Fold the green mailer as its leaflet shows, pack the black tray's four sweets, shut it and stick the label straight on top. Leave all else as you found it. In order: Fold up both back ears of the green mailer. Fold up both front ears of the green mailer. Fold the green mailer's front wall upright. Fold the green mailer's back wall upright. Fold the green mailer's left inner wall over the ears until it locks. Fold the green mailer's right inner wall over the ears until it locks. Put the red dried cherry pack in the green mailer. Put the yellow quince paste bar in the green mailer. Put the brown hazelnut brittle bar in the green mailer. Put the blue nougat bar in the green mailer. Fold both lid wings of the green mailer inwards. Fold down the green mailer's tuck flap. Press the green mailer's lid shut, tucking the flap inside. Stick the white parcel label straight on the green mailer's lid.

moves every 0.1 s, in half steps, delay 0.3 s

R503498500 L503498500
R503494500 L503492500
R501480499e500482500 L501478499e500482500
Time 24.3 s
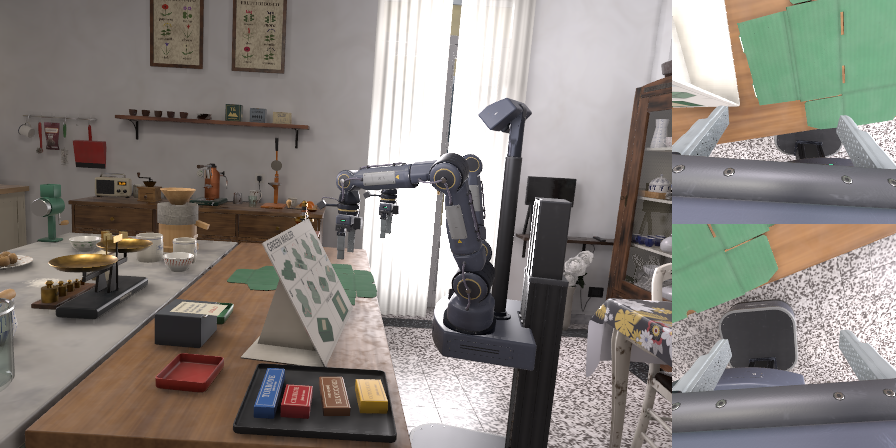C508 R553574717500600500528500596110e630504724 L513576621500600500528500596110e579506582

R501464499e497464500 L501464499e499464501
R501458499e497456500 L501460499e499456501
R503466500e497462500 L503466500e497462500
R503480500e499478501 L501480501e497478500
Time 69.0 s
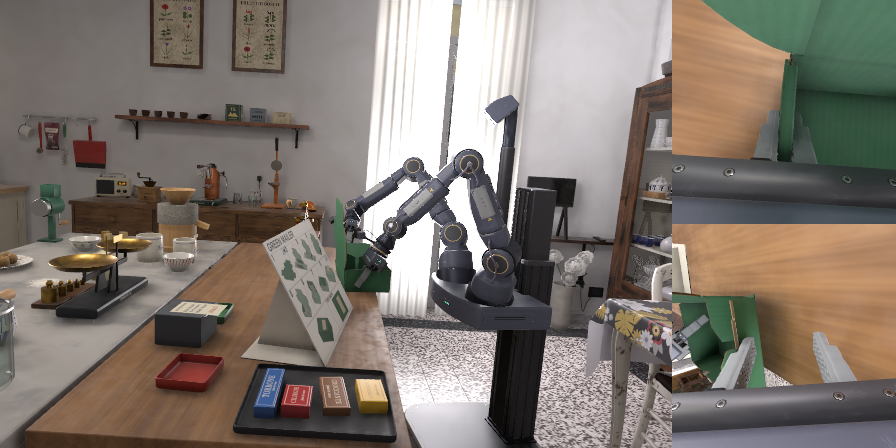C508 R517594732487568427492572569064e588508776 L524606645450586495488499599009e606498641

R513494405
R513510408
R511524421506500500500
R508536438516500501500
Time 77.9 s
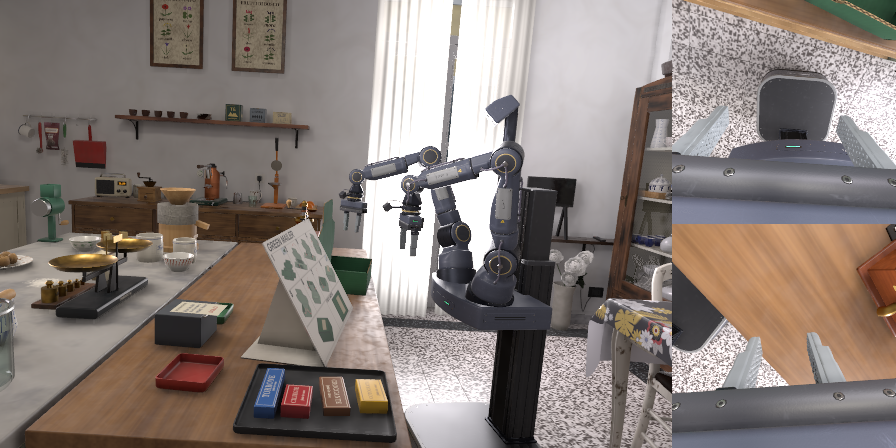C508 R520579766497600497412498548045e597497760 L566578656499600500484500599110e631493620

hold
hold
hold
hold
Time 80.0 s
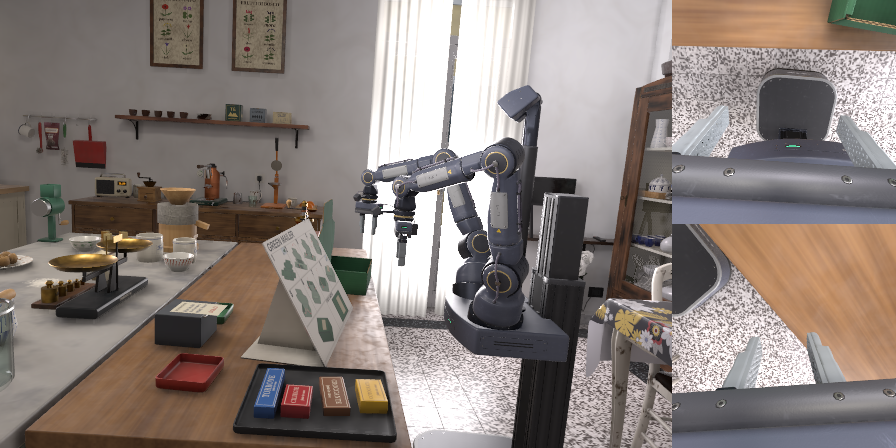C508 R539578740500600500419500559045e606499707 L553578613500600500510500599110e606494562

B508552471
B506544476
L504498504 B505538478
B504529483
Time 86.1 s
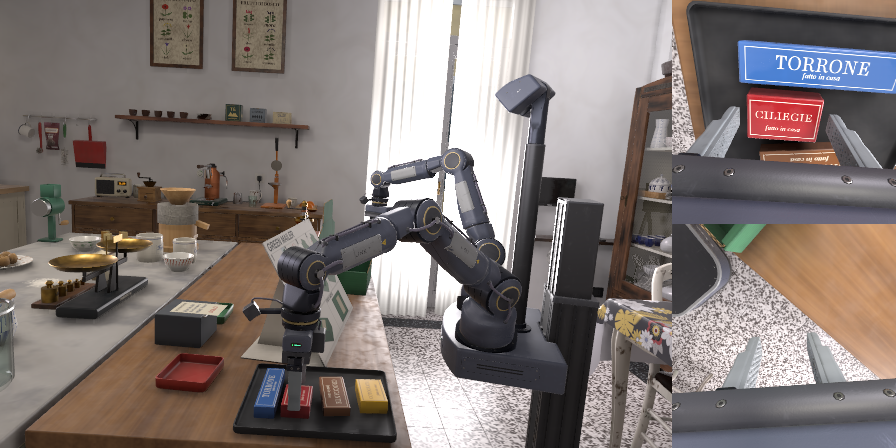C508 R545578717500600500430500571045e607499674 L489607453500600500502500600088e546530504

hold
L503498500500500500497
hold
L501498501500500500497
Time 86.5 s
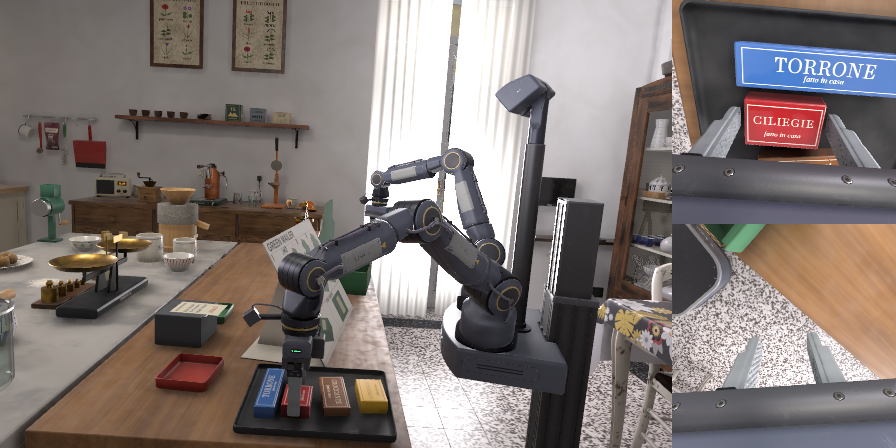C508 R545578717500600500430500571045e607499674 L489608453500600500502500600085e546530505

hold
L501498501500500500497
hold
L503498500500500500497
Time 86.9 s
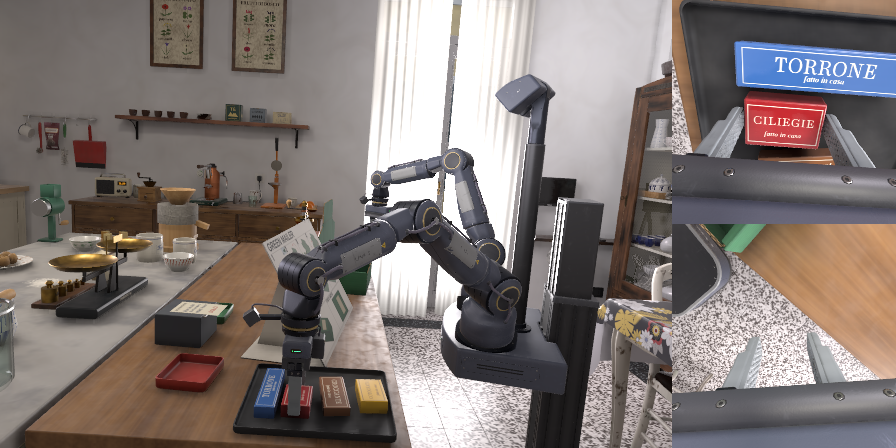C508 R545578717500600500430500571045e607499674 L489608453500600500502500600080e546530505

hold
L503498500500500500497
hold
L504488501
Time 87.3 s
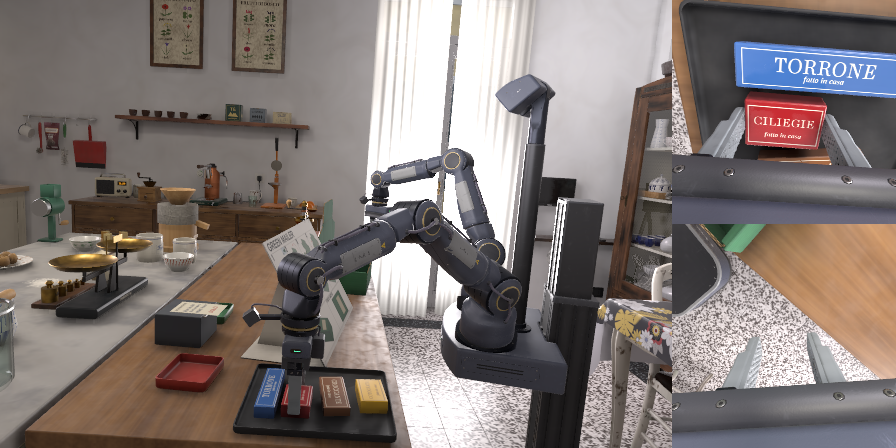C508 R545578717500600500430500571045e607499674 L489608453500600500502500600074e546530505

L504438501
L511386503
L542378508
L578406518e561418533
L599446540
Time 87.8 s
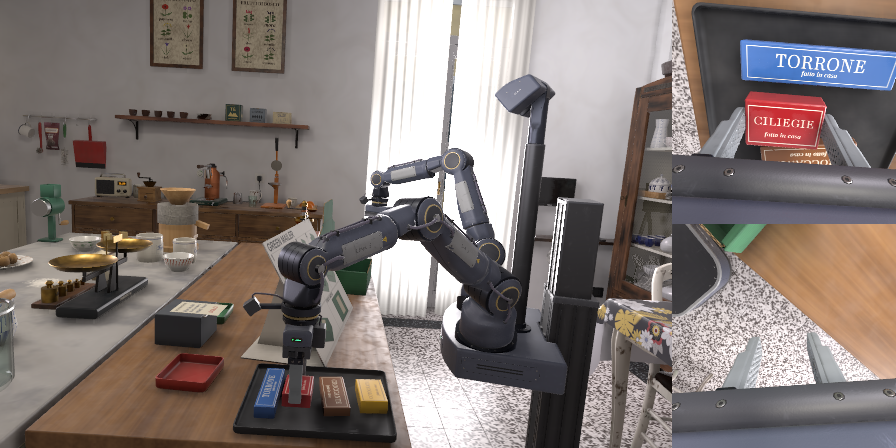C508 R545578717500600500430500571045e607499674 L490595453500600500503500600074e548526505

L605482562
L576498596
L542500624
L521498640501502499500
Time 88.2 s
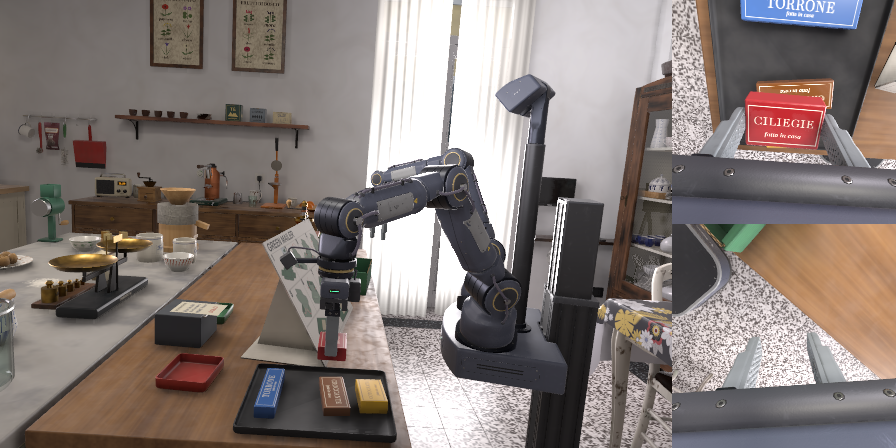C508 R546578717500600500430500571045e607499674 L509583461500600500502500600074e566506514

L517498644
L518498637500502500500
L520498641
L523498641501502499500
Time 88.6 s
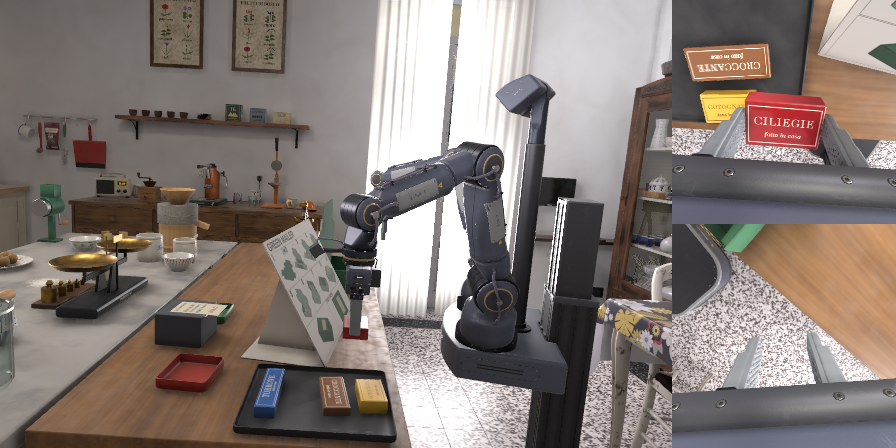C508 R545578717500600500430500571045e607499674 L516583490500600500503500600074e583497520

L524498637503504500500
L524500640
L523498639501502499500
L521498637501502499500
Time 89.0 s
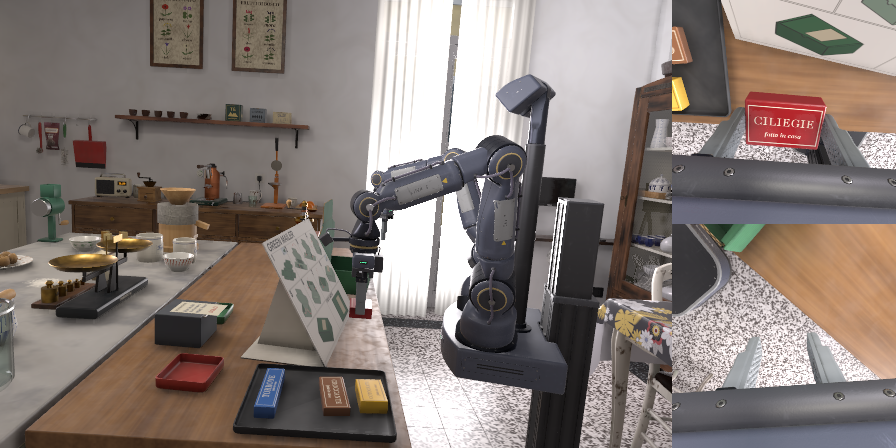C508 R546578717500600500430500571045e607499674 L520583521500600499506501600074e593495519

L523500641
L525500641500502500500
L524498637501504501500
L524498640
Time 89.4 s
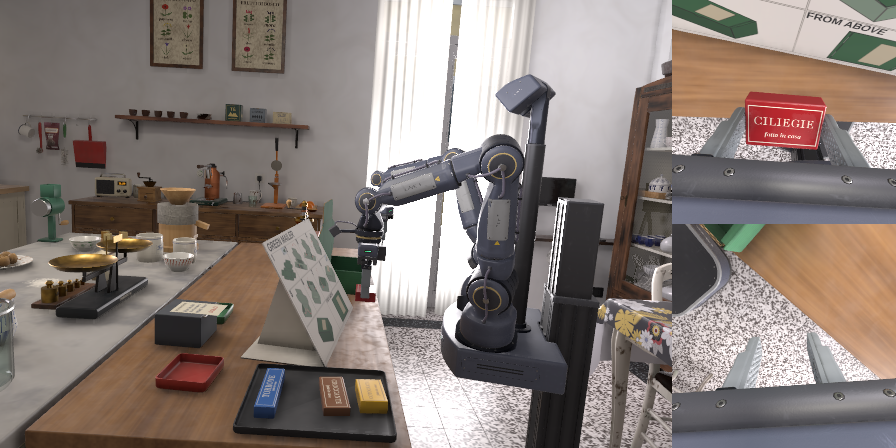C508 R546578717500600500430500571045e607499674 L525583552500600499507501600074e591494521

L523498641503502500500
L517500641501502499500
L507500640501502499500
L490498640
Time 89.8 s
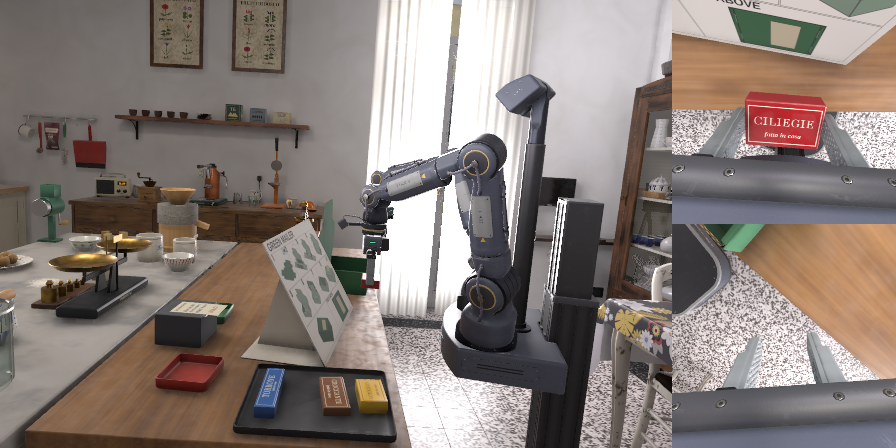C508 R546578718500600500430500571045e607499674 L530583582499600499509501600074e582494532

L475498633503502500500
L466500633503504500500
L462500634
L473502637501502501500
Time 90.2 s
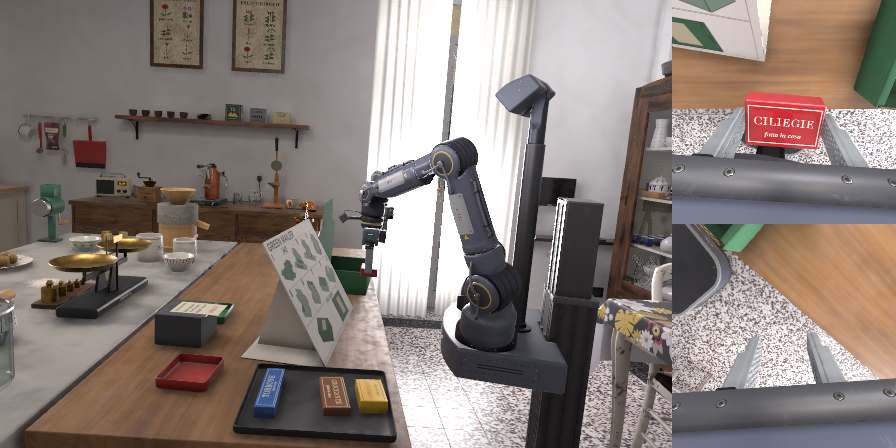C508 R546578718500600500430500571045e607499674 L529583613500600499511501599074e570497552

L486504639501502501500
L503508636501502501500
L514510633501502501500
L517510613
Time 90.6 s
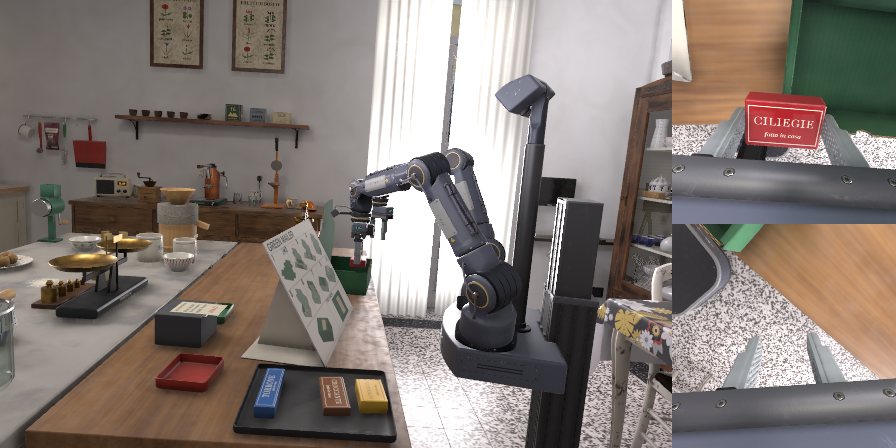C508 R546578718500600500430500571045e607499674 L523583643500600499513501599074e562508577

L513506583503502500500
L506502545
hold
L499498499
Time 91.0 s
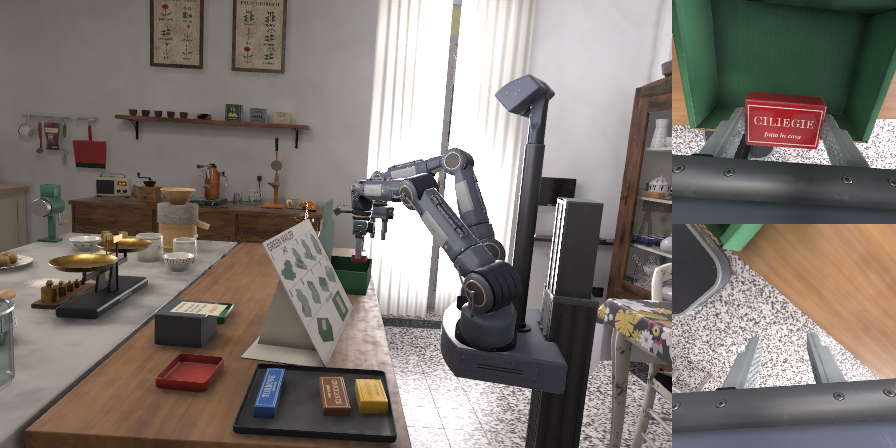C508 R546578718500600500430500571045e608499674 L526586668500600499514501599074e562524598

hold
hold
hold
hold
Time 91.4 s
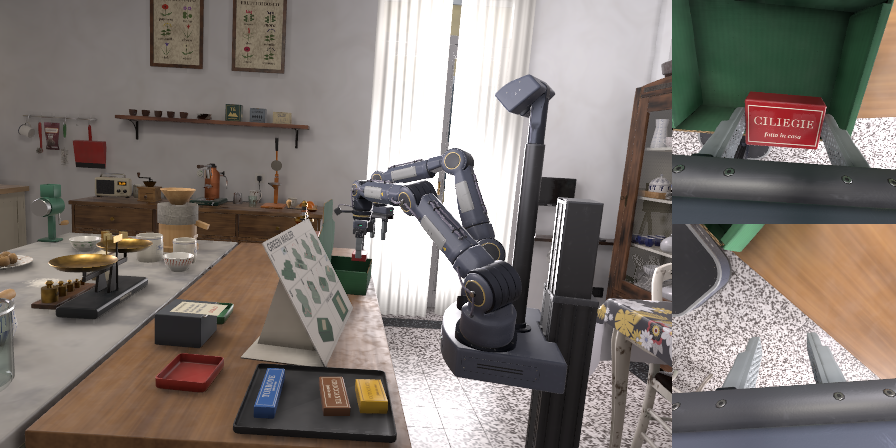C508 R546578718500600500430500571045e608499674 L526586670500600500514500599074e562525600

L501498496
L501498493
hold
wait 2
L500536497
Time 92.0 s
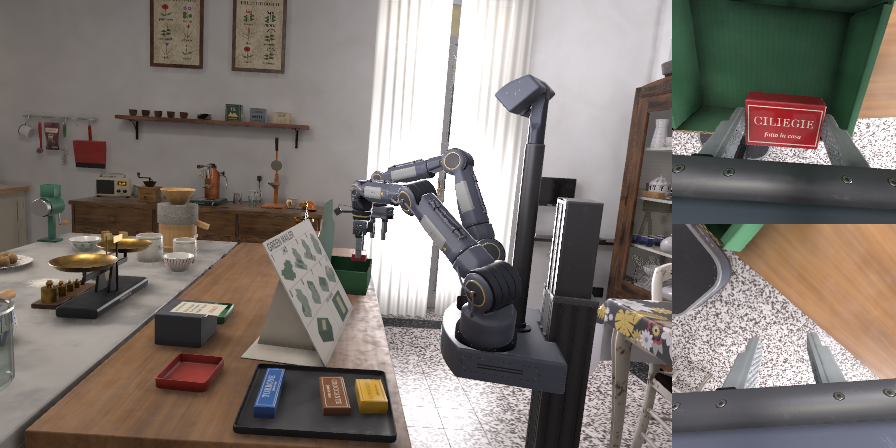C508 R546578718500600500430500571045e607499674 L526586670500600500514500599074e562525600

L496574496
L493588496
L494580497500498500500
L500556497
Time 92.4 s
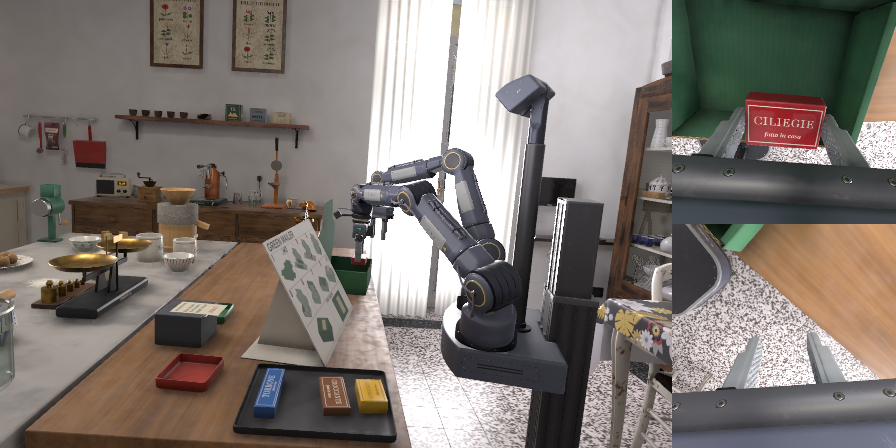C508 R546578718500600500430500571045e607499674 L525594670500600500514500599074e561526600

L500530497
L500512497
L501506499500500500509
L503502497
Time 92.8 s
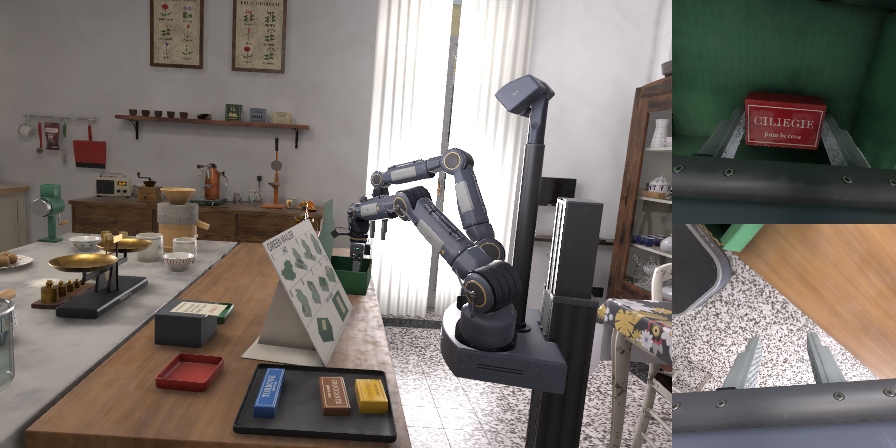C508 R546578718500600500430500571045e608499674 L525607670500600500514500599074e559530601

hold
hold
L501488499
L500438497
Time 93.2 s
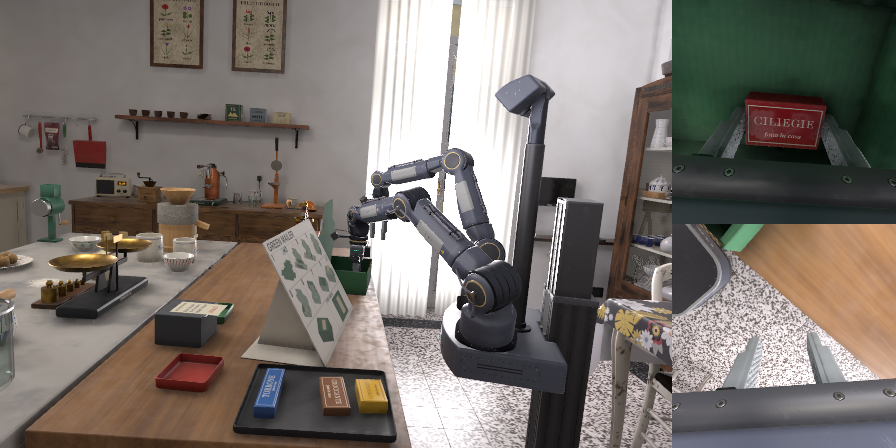C508 R546578718500600500430500571045e608499674 L525608669500600500514500599083e559530601

L500388489500502500500
L496388451501508501500
L490426408500516500497
L486460378500522500500
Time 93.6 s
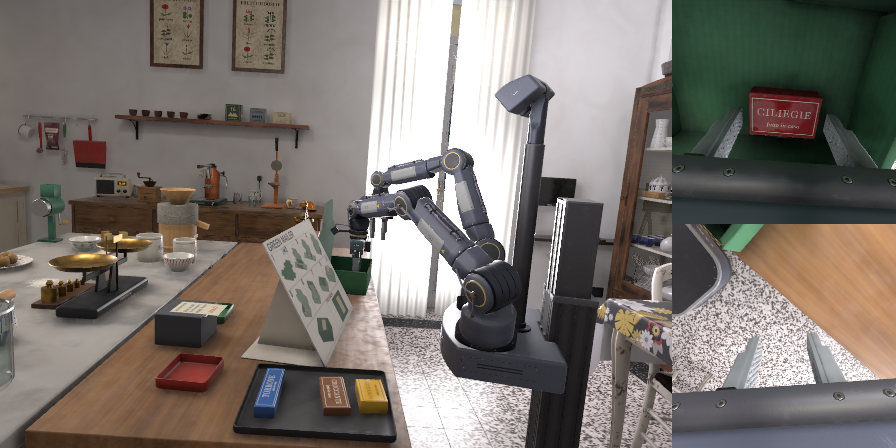C508 R546578718500600500430500571045e608499674 L524596669500600500514500599083e560526600

L487488368499524499500
L497498364499526499497
L513500368500528500500
L527500366499530501497
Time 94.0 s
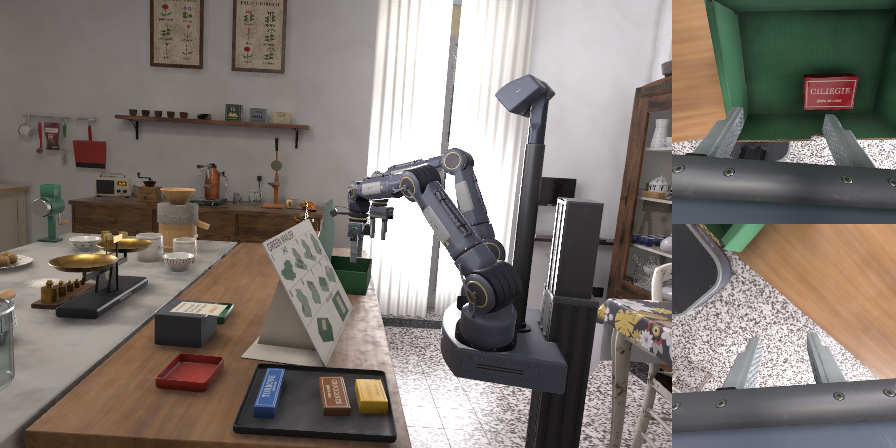C508 R546578718500600500430500571045e607499674 L521585645500600500529500596080e561510578

L537498367497530500500
L537498370499530499497
L532500368500530500500
L520500370499530499497
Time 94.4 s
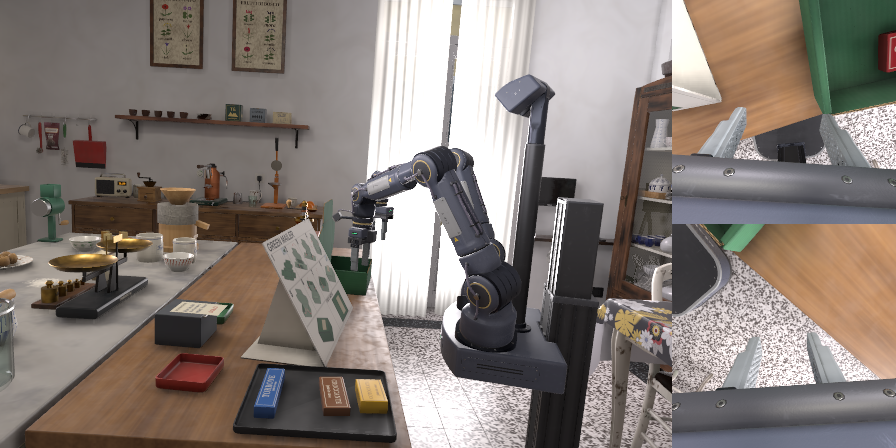C508 R546578718500600500430500571045e607499674 L526586617499600500549500587074e566499555

L504498366499530499500
L490498366499530499497
L484498366497530500500
L482500368497530500497
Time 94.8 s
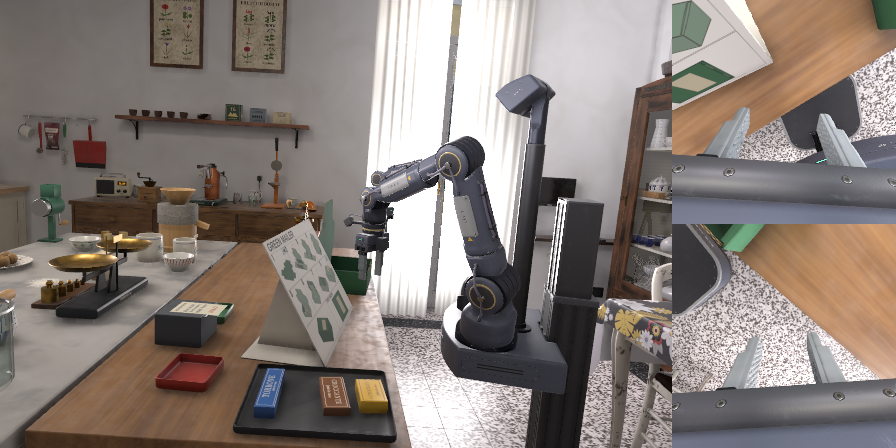C508 R546578718500600500430500571045e607499674 L530586588500600501568500574068e577495533

L480500367500530500500
L480498364500530500497
L482498366499530501500
L480498367499530501500
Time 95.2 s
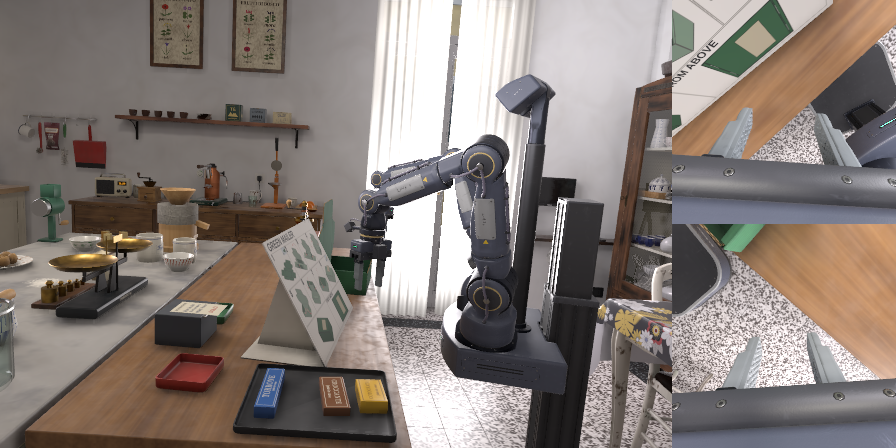C508 R546578718500600500430500571045e607499674 L527586559500600500583500556062e588495522

L480498370499530499500
L480498367497532500500
L482500366499532501500
L483500370499530501500
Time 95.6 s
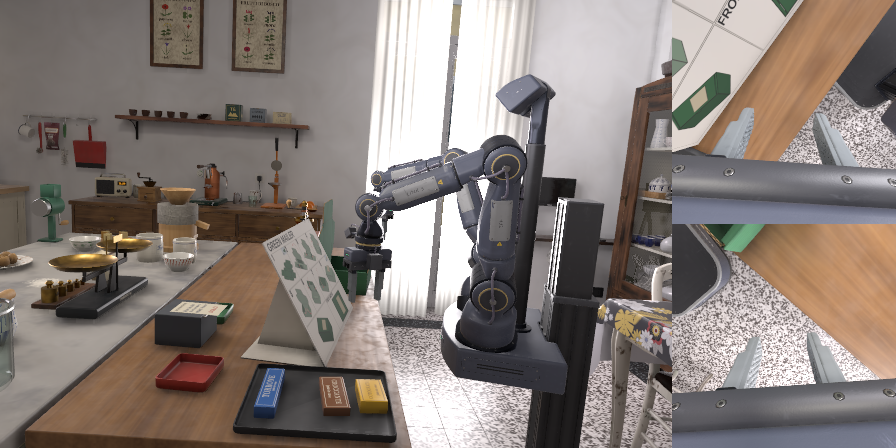C508 R546578718500600500430500571045e607499674 L522585530500600501593500537059e593495519

L486498370497528500500
L497498364499522499500
L510500360500514500500
L518508360499508501500
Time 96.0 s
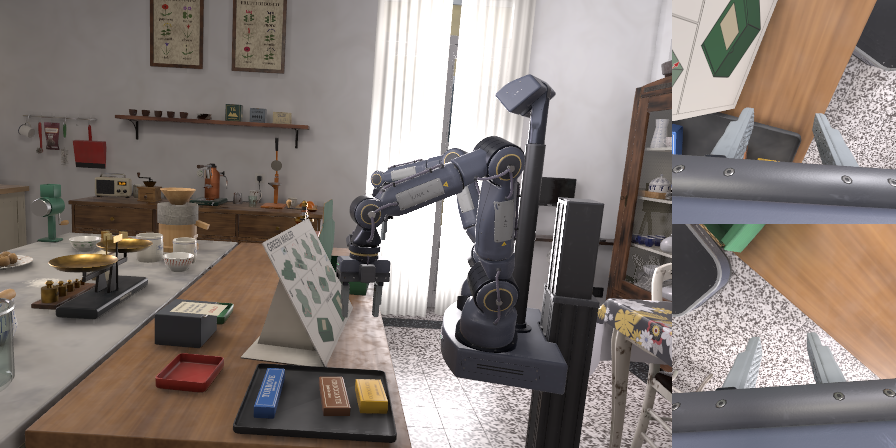C508 R546578717500600500430500571045e607499674 L518585501500600500599500515059e588496518

L524518368499504501500
L521534394
L514542432
L508528466
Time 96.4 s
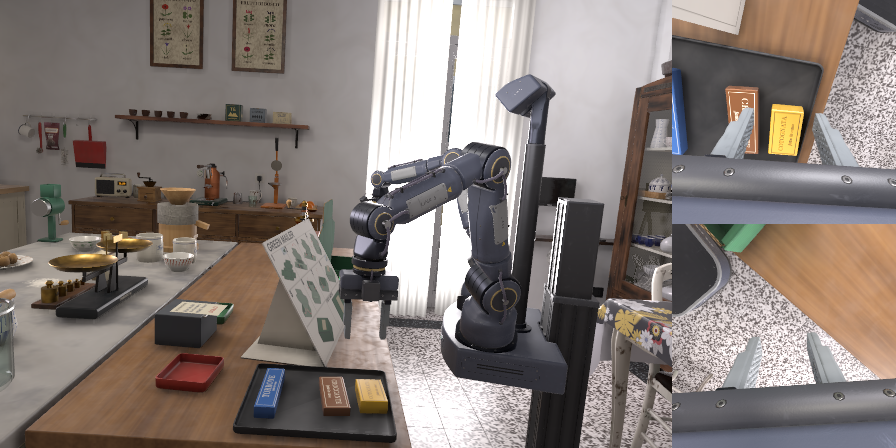C508 R546578717500600500430500571045e607499674 L522587471500600500600500508059e580500514

L503508492
hold
hold
hold
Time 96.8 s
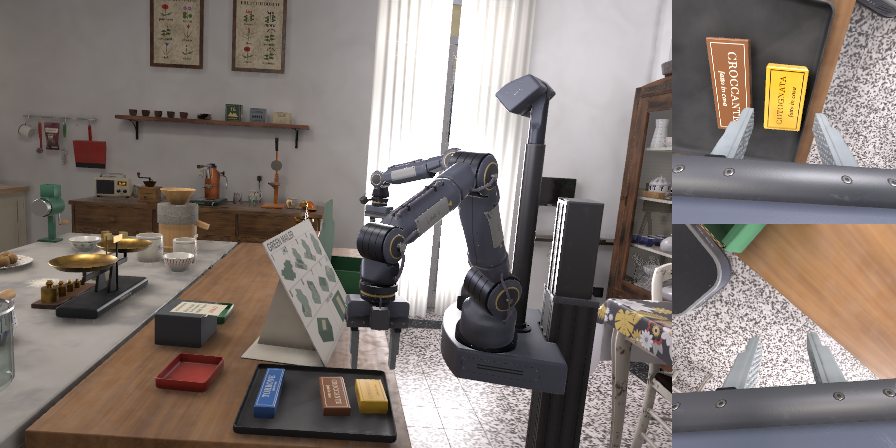C508 R545578717500600500430500571045e607499674 L523594461500600500600500508059e575503511

hold
L503498503
L501498504
hold
hold
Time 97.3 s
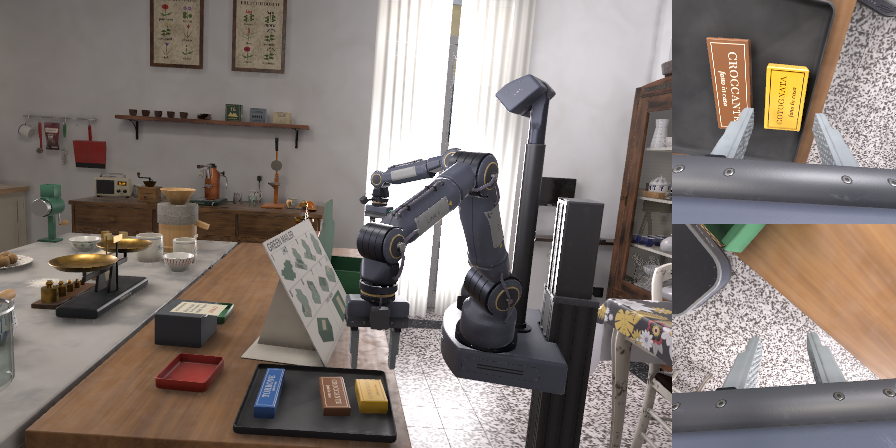C508 R546578717500600500430500571045e607499674 L523594461500600500600500508059e575503511

hold
L503526500500502500500
L503552500
L503558500
L503550500
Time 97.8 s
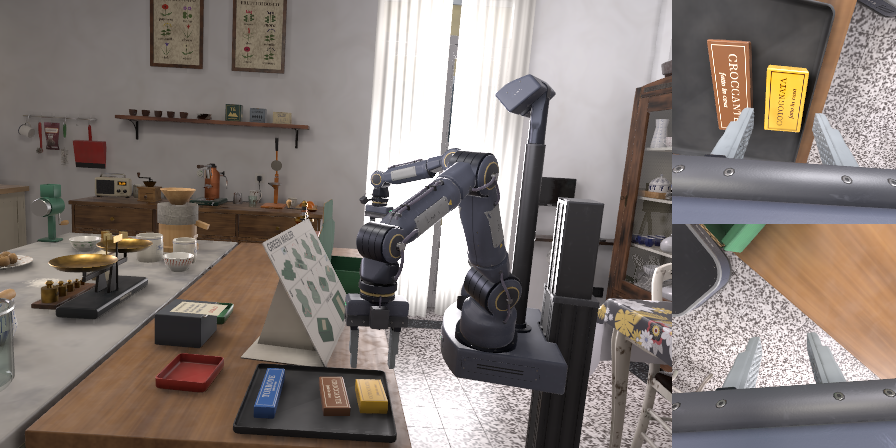C508 R546578717500600500430500571045e607499674 L523594462500600500600500507059e574503511

L503536500
L503518500500500500497
L503508500
L501500501500500500496
